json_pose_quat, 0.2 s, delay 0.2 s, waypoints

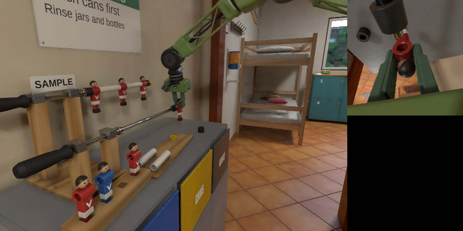R 1095 -164 1019, 1 -28 -96, 100 0 1, 26. Camera 663 736 1220, 45 -86 -24, -89 -46 -1
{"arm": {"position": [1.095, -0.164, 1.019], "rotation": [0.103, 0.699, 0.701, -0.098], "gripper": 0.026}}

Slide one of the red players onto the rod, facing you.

{"arm": {"position": [1.095, -0.123, 1.018], "gripper": 0.015}}
